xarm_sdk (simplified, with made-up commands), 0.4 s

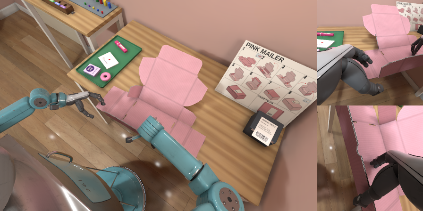R 411 -74 834, -17 -28 -95, 77 56 -30, 96, tips 16 -7 123, 21 105 125, 4 107 125. L 356 216 858, 5 -70 -71, -100 -6 -1, 63, tips 15 -8 124, 22 -86 125, 4 -86 125. Base. Camera 240 -197 1553, 38 24 -89, 57 -82 2
right.set_servo_cartesian([411.2, -74.1, 833.9, -162.4, 6.9, 127.9])
right.set_gripper_position(850)
right.move_thumb(15.8, -7.2, 122.9)
right.move_index(21.1, 104.8, 124.5)
right.move_middle(4.1, 106.8, 125.1)
left.set_servo_cartesian([356.0, 215.6, 858.0, -179.3, -44.7, -86.9])
left.set_gripper_position(555)
left.move_thumb(15.2, -7.9, 124.0)
left.move_index(21.6, -85.6, 125.3)
left.move_middle(4.1, -85.6, 124.9)
base.move(0.0, 0.0, 0.0)

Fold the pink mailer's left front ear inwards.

right.set_servo_cartesian([410.5, -75.3, 826.7, -160.9, 6.4, 128.4])
right.move_thumb(15.4, -7.0, 123.0)
right.move_index(21.4, 105.6, 123.4)
right.move_middle(5.2, 120.8, 122.3)
left.set_servo_cartesian([297.4, 188.4, 832.1, -179.7, -44.7, -86.7])
left.set_gripper_position(557)
left.move_thumb(15.3, -7.8, 124.0)
left.move_index(21.0, -85.0, 125.2)
left.move_middle(4.1, -85.8, 124.9)
base.move(0.0, 0.1, 0.0)
